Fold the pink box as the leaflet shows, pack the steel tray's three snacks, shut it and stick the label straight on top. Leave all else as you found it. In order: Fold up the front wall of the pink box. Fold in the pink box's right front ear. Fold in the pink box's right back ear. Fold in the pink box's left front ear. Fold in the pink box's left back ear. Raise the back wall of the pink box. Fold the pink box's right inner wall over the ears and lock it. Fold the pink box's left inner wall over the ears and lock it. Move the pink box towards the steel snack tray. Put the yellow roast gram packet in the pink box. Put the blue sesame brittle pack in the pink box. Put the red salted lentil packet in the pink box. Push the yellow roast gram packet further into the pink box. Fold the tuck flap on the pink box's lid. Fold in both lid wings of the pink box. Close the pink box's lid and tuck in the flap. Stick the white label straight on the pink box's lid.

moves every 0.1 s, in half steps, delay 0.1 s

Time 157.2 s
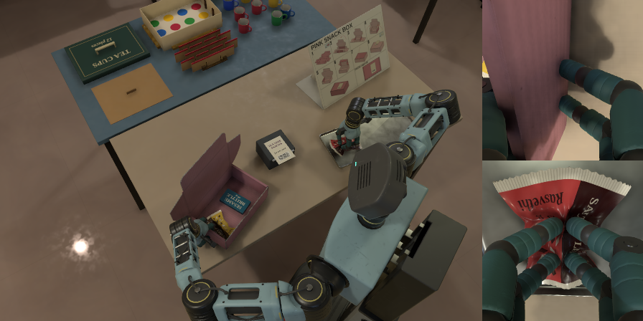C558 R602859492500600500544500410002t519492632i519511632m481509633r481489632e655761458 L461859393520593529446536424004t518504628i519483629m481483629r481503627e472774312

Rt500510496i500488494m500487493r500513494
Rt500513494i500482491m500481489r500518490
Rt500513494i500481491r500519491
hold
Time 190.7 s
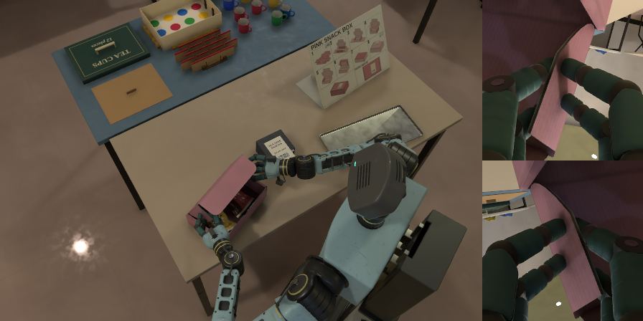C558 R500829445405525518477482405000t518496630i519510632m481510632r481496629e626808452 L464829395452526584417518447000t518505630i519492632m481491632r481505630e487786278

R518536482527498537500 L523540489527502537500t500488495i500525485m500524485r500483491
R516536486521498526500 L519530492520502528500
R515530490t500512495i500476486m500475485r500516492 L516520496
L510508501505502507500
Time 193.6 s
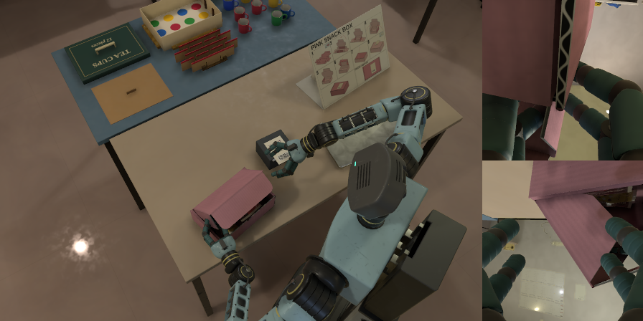C558 R525823447424563485528510404072t518456631i519544631m481545631r481456631e639768468 L468836393450502587414507450000t518506630i519493631m481492631r481505630e493797279

R479420509516452436500
R472414505520446429500
R460422503521444427500 Lt500489496m500526484
R443436497521446425500e275488505
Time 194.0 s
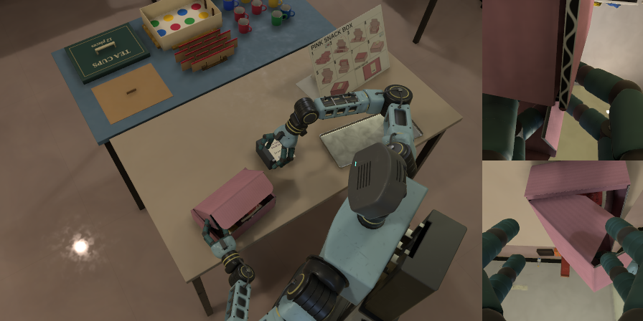C558 R522812449457587476555504417072t518456631i519544631m481545631r481456631e624772473 L468836393450503587414507450000t518506630i519493631m481492631r481505630e493797279

R428452485521448427500
R418468470522454433500
R413484448519462445500e306444429
R414498424515474462500e343442420
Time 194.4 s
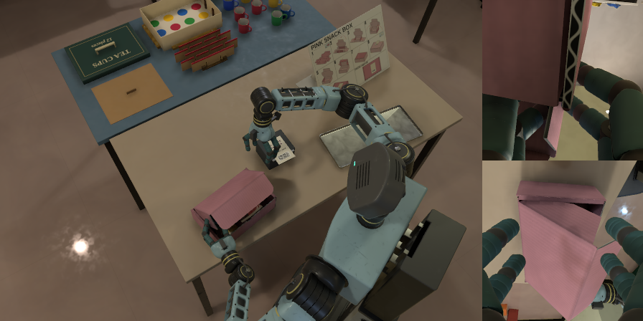C558 R511804447503598480575484436072t518456631i519544631m481545631r481456631e587769472 L468836393450503587414507450000t518507631i519493631m481492631r481505630e493797279

R416508404511486478500e373450417 L502498498t500488495m500526483r501486493
R416516389
R429518398
R453514431
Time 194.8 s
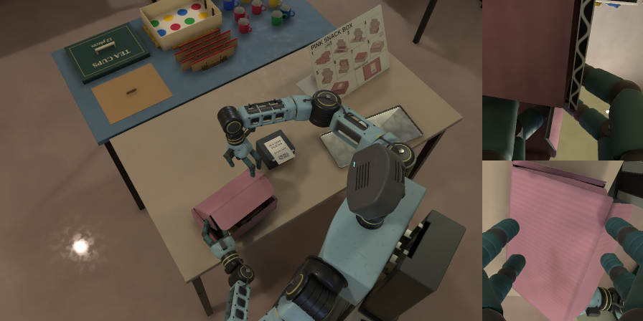C558 R497805431519597487578477443072t518456631i519544631m481545631r481456631e563760458 L468836393450503587414507450000t518507631i519493631m481492631r481505630e493797278

R480510466
hold
hold
hold
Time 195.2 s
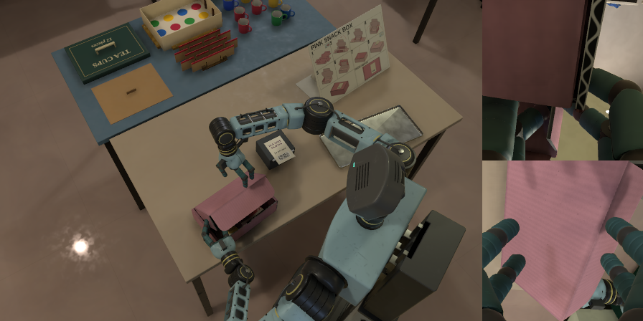C558 R493807425519597487578477442072t518456631i519544631m481545631r481456631e556761452 L468836393450503587414507450000t518507631i519493631m481492631r481505630e493797278

hold
R524512481500518500500
R546524464500536500500
R557538455500544500500
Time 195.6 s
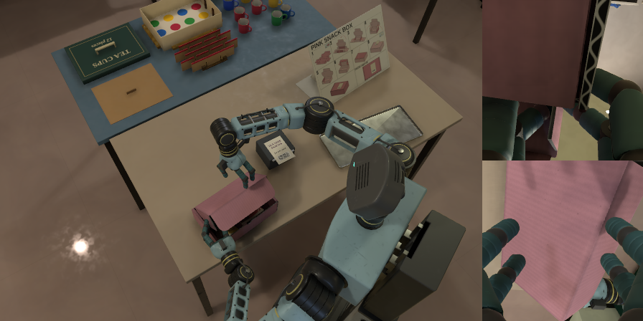C558 R494808424518597486575478438072t518456631i519544631m481545631r481456631e557761452 L468836393450502587414507450000t518507631i519493631m481492631r481505630e493797278

R553544459498540500500
R537546469498528500500
R524542479e518518512
R513528488
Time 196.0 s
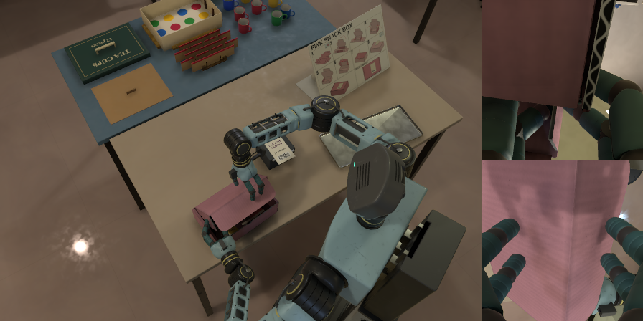C558 R502815417514598483561478424072t518456631i519544631m481545631r481456631e563767458 L468836393450503587414507450000t518507631i519493631m481492631r481505630e493797278

R505512495500502500500
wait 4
Li501524486
R504500501
hold
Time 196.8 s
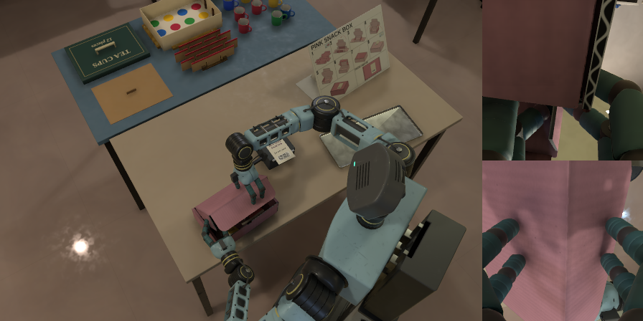C558 R502818416514598482559478423072t518456631i519544631m481545631r481456631e564768459 L468836393450503587414507450000t518507631i519493631m481492631r481505630e493797279

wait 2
Lt500491497i500518490m500520488r500489495
Lt500497499i500506497m500507496r500496498
Lt500501500i500499500m500499500r500501500
Lt500503500i500497500m500497500r500503500
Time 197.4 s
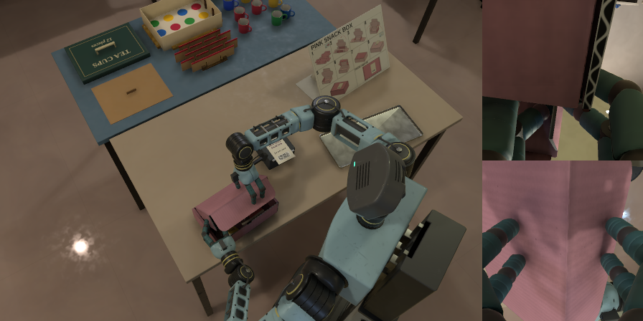C558 R503818416514598482559478423072t518456631i519544631m481545631r481456631e564768459 L468836393450503587414507450000t518507631i519493631m481491631r481506630e493797278

Lt500505500i500495500m500496500r500505500
Lt500515499i500485499m500487499r500515500
Lt501515499i500487499
Lt501510500i500491500m500492500
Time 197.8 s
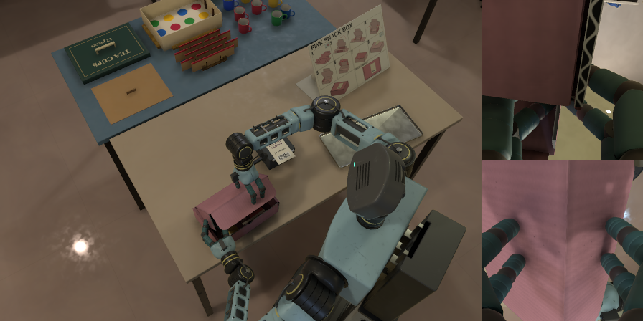C558 R503818416514598482559478423072t518456631i519544631m481545631r481456631e564768459 L468836393450502587414508450010t518513631i519487631m481486631r481511631e493797279

Rr500500501 Lt500502500r500505500
hold
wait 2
L504498498
Rr500501500 L509498491
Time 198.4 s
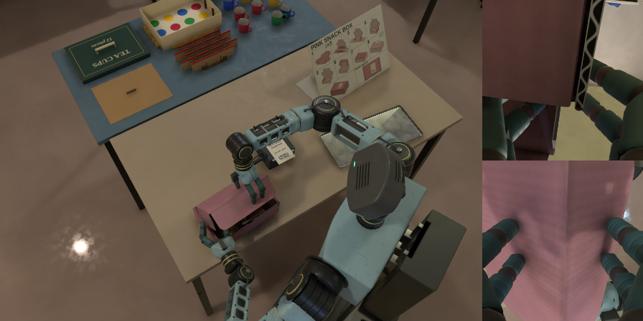C558 R503818416513598482559478423072t518456631i519544631m481545631r481455631e564768459 L468836393450502587414508450028t518522631i519478631m481478631r481522631e493797279

L516498482
L528498464
L540496447
L546496430
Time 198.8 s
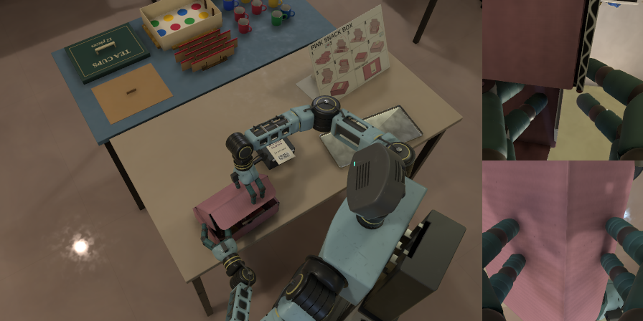C558 R502818416513598482559478423072t518456631i519544631m481545631r481456631e564768459 L470835390450502587414508450028t518522631i519478631m481478631r481522631e494796277

L542494418
L529492406
L513490394
L498488383
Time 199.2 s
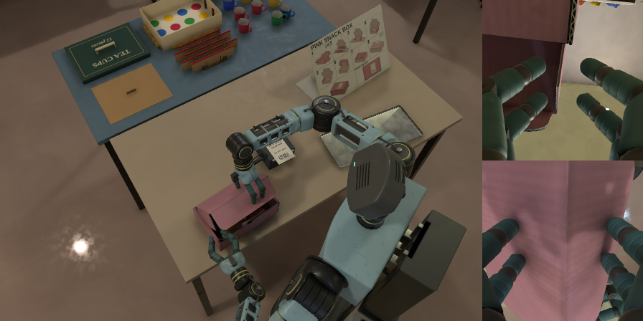C558 R503818416513598482559478423072t518456631i519544631m481545631r481456631e564768459 L476835377450502587414508450028t518522631i519478631m481478631r481522631e496789268

L488486383
Rr500501499 L488488415
L494492454
hold
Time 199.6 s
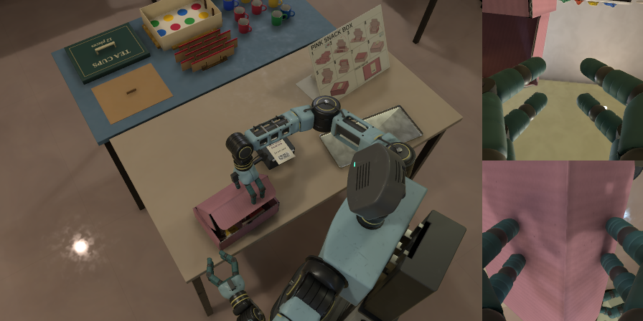C558 R503818416513598482559478423072t518456631i519544631m481545631r481456631e564768459 L475833358450503587414508450028t518522631i519478631m481478631r481522631e497774260

hold
hold
R508506497509502507500t500506500m500495500r500508501
R511512493520502516500t500512500m500489500r500512501
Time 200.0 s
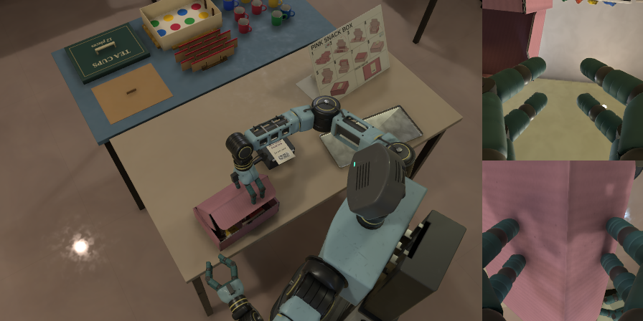C558 R502818416514597482559478423072t518456631i519544631m481545631r481456630e564768459 L475832357450502587414508450028t518522631i519478631m481478631r481522631e497773260

R513518490527502521500m500489500r500501501
R513518490529502523500t500503500i500491500m500492500r500507500
R511520493527502521500i500490500m500493500r500506500
R509518493525502519500t500504499i500487499m500490499r500512498
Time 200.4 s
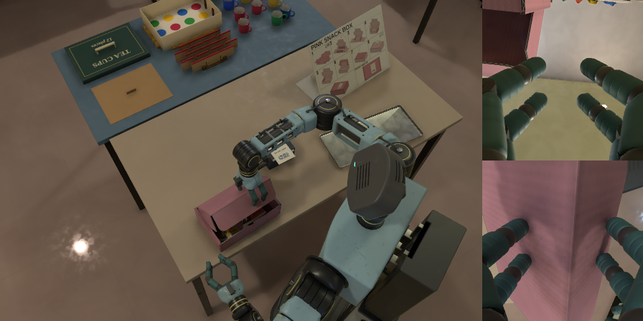C558 R504821415504600495560494420063t518464631i519543631m481539631r481462631e566767460 L475832357450502587414508450028t518522631i519478631m481478631r481522631e497773260

R507520495524502517500t500506499
R507518495524502517500i500493499m500494499
R509520493524500517500r500508499
R511524491522500517500
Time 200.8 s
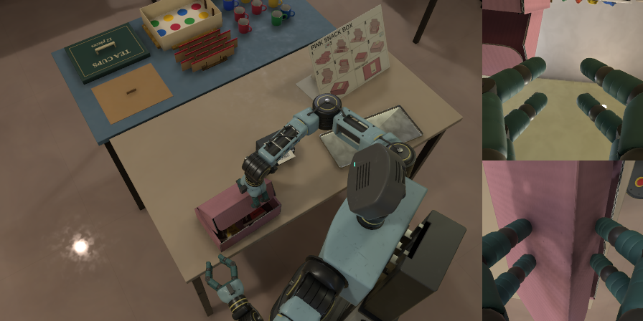C558 R504824415493599510558513420051t518467630i519534631m481533631r481467630e565767460 L475833357450502587414508450028t518522631i519478631m481478631r481522631e497773260

R512528486522500517500
R512532486522500517500m500497500r500505500
R514534486522500515500
R512534486522500515500
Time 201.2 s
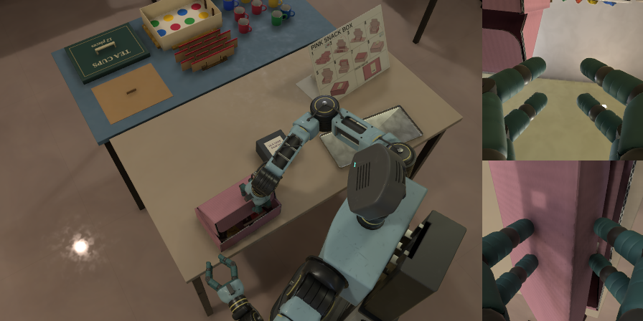C558 R506828413482595524556530423048t518469630i519533631m481533631r481469630e564767458 L475832357450502587414508450028t518522631i519478631m481478631r481522631e497773260

R512536486522500515500
R513534488520500516500t500500501i500498500m500498500r500503500
R509526493t500499501i500499500m500499500r500502500
R506514497507500505500i500501500m500501500r500501500
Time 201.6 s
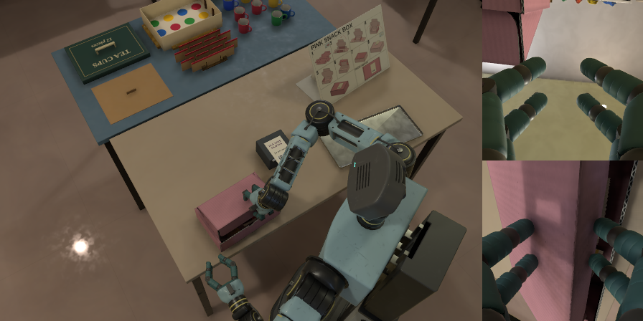C558 R507833411474589536553545428048t518469630i519533631m481532631r481469630e561769455 L475833357450502587414508450028t518522631i519478631m481478631r481522631e497773260

Rt500499500
Ri500499500m500499500r500504500
Rt500502499i500495500m500495499r500506499
hold
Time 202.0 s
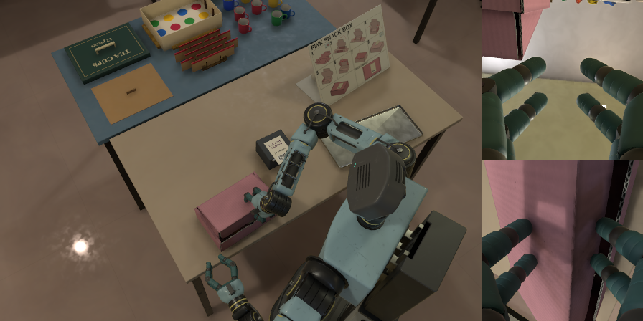C558 R508835410471587539552548429052t518467631i519535631m481534631r481467631e560770454 L475833357450502587414508450028t518522631i519478631m481478631r481522631e497773260

Rt500502500i500496500
Rm500496500
hold
Rm500497500r500504500
R504500500496502497500t500501500i500499500m500499500r500502500
R506500497489504493500t500499500i500501500m500501500r500499500
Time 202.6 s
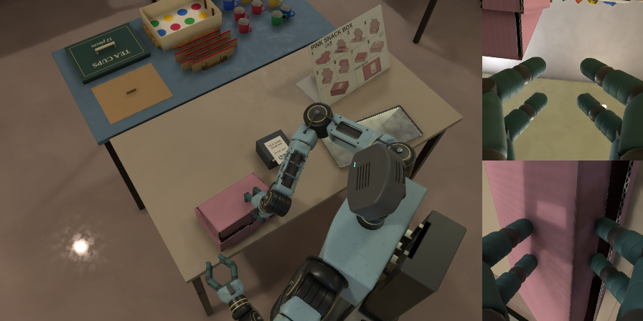C558 R508835410471588539552548429050t518468631i519534631m481533631r481468630e560770454 L475832357450502587414508450028t518522631i519478631m481478631r481522631e497773260

R509502495484504488500t500497500i500503500m500503500r500497500
R511504495478504485500t500495500i500505500m500505500r500496500
R511506493474502481500i500504500r500497500
R511510491469502480500r500498500
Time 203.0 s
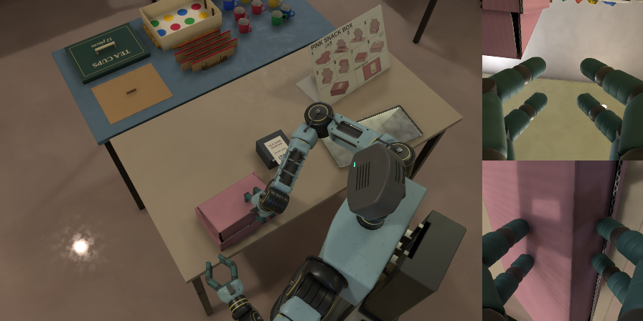C558 R509835409477591533553540425057t518464631i519537631m481537631r481464631e561771455 L475833357450502587414508450028t518522631i519478631m481478631r481522631e497773260

R511512491469502478500t500499500i500501500
R509514491469500478500
R507516493471500479500
R505516495474500483500t500501500
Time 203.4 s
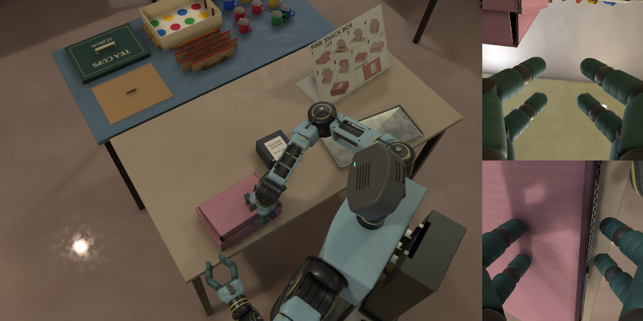C558 R510837407489598517556520420062t518461631i519539631m481538631r481461631e564773457 L475832357450502587414508450028t518522631i519478631m481478631r481522631e497773260

R506516497480500488500r500501500
R504516500485500492500r500502500e506506503
R504514500489500493500
R502514500491500493500
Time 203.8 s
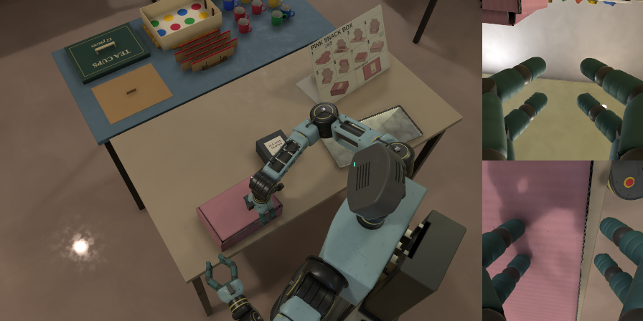C558 R511840406497600504557505418062t518461631i519539631m481538631r481461630e566776458 L475832357450502587414508450028t518522631i519478631m481478631r481522631e497773260

R502510500t500502500r500502500
hold
hold
hold
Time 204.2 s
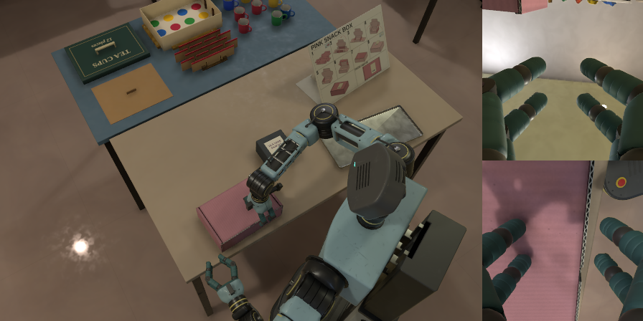C558 R511842406500600501557500418061t518462631i519539631m481538631r481462630e566776458 L475833357450502587414508450028t518522631i519478631m481478631r481522631e497773260

Rr500502500
R504482500t500511500i500489500m500489500r500511500
R504440501t500512500i500488500m500488500r500512500
R502418502t500512500i500488500m500488500r500512500
R502434502t500504500i500495500m500495500r500504500
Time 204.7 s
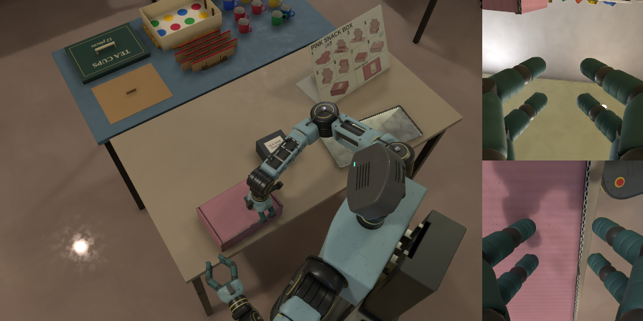C558 R511837406500600500557500418043t518472631i519531631m481530631r481470631e566775459 L475833357450502587414508450028t518522631i519478631m481478631r481522631e497773260

Rt500504500i500495500m500495500r500504500
Rt500501500i500497499
Rt500507498i500488497m500488497r500511497
Rt500501500i500497499m500497499r500502500
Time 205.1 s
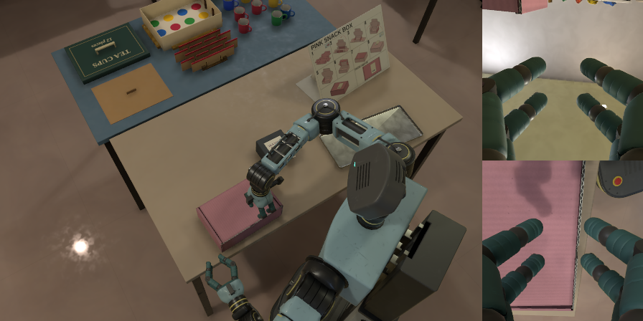C558 R511831406500600500557500418033t518476631i519525631m481524631r481475631e566772459 L475833357450502587414508450028t518522631i519478631m481478631r481522631e497773260

Ri500499501m500500501
Rr500497502 B497505492
Rm500503501 B492514477
Rm500501500 B487524459
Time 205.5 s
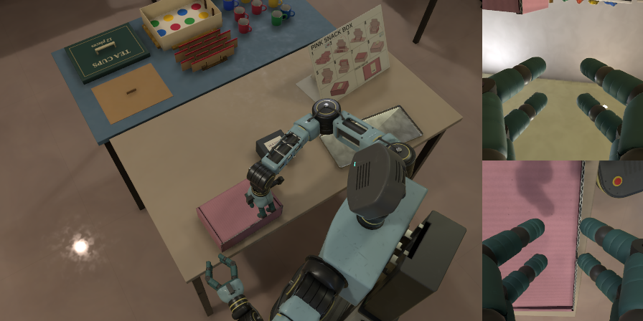C558 R512831407500600500556500417029t518477631i519523631m481523631r481477631e566772459 L475832357451502587413508451028t518522631i519478631m481478631r481522631e496773260

B483533445
B479540435
B477544430
B478543430
